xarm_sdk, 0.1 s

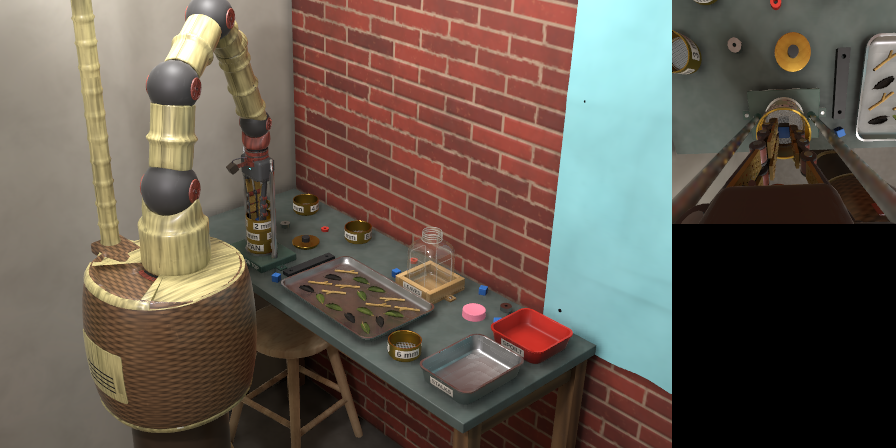R 469 245 891, 1 0 -100, -6 -100 0, 18. Base. Camera -989 -1632 2046, 61 65 -45, 73 -68 0
arm.set_servo_cartesian([468.8, 245.0, 891.0, -179.7, -0.3, -3.3])
arm.set_gripper_position(113)
base.move(0.0, 0.0, 0.0)

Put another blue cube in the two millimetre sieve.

arm.set_servo_cartesian([468.9, 245.1, 891.1, -179.7, -0.3, -3.3])
arm.set_gripper_position(210)
base.move(-0.1, 0.1, 0.0)
